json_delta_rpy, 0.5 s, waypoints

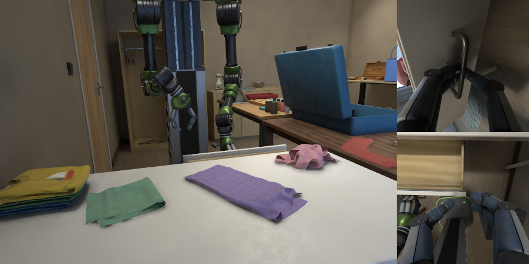R 395 -148 907, 17 0 -99, 0 -100 0, 30, tips 0 -24 145, 12 23 147, -12 23 147. L 373 103 699, 81 -7 -58, -57 4 -82, 0, tips 0 3 142, 12 -2 144, -12 -2 145. Base. Camera 1448 -411 1149, -93 29 -24, 31 95 -4

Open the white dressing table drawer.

{"right": {"position": {"x": -0.3, "y": -0.2, "z": 0.1}, "grip": 0.23, "thumb": {"thumb_x": 0.0, "thumb_y": -0.1, "thumb_z": 0.0}, "index": {"index_x": 0.0, "index_y": 0.1, "index_z": -0.1}, "middle": {"middle_x": 0.0, "middle_y": 0.1, "middle_z": -0.1}}, "left": {"position": {"x": -15.3, "y": 0.2, "z": 2.5}, "rotation": {"roll": 0.0, "pitch": -0.2, "yaw": -0.1}, "thumb": {"thumb_x": 0.0, "thumb_y": -16.9, "thumb_z": -10.0}, "index": {"index_x": 0.0, "index_y": 12.5, "index_z": -7.7}, "middle": {"middle_x": 0.0, "middle_y": 13.4, "middle_z": -7.0}}, "base": {"forward": 0.2, "left": 0.1, "turn_left": 0.0}}
